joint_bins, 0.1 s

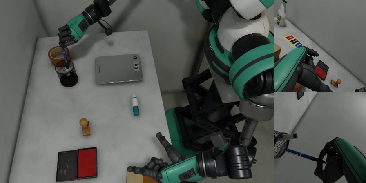R joints 110 45 -112 90 30 -6 3, 702 -115 219, 92 -3 -40, 10 98 15, 0, tips 18 35 107, 19 54 108, 6 44 65, -10 42 58, -22 41 52. L joints 10 23 49 133 62 -88 63, 425 387 257, 60 -71 -37, -74 -67 9, 72, tips 15 12 123, 15 -106 124, 6 -43 74, -10 -40 66, -21 -39 60. Torso joints 268. Camera 476 602 841, -7 -58 -81, -99 11 1

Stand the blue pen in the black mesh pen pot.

105 130 148 128 113 126 127 0 128 128 128 128 128 128 128 128 128 128 128 128 128 128 129 128 128 128 128 128 128 128 190 128 128 128 128 128 128 128 128 128 128 128 128 128 128 128 128
